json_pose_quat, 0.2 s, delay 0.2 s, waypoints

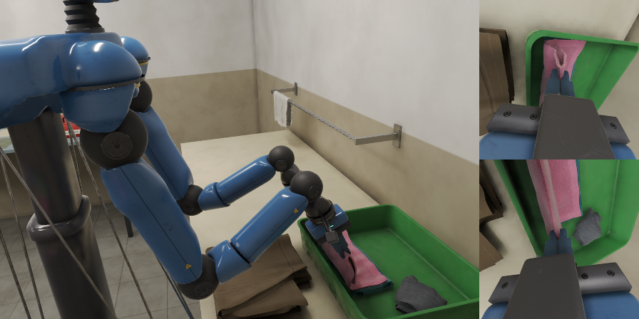R 566 -148 136, 44 0 -90, 90 -2 44, 5. L 570 45 137, 45 0 -89, 89 -1 45, 5. Base. Camera 184 -845 702, 17 92 -36, 98 -21 -7
{"right": {"position": [0.566, -0.148, 0.136], "rotation": [0.161, 0.695, 0.682, 0.162], "gripper": 0.005}, "left": {"position": [0.570, 0.045, 0.137], "rotation": [0.164, 0.693, 0.683, 0.163], "gripper": 0.005}, "base": [0.000, 0.000, 0.000]}

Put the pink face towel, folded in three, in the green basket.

{"right": {"position": [0.574, -0.150, 0.109], "rotation": [0.159, 0.696, 0.682, 0.157], "gripper": 0.000}, "left": {"position": [0.575, 0.045, 0.109], "rotation": [0.143, 0.694, 0.691, 0.143], "gripper": 0.004}, "base": [0.000, -0.001, 0.000]}
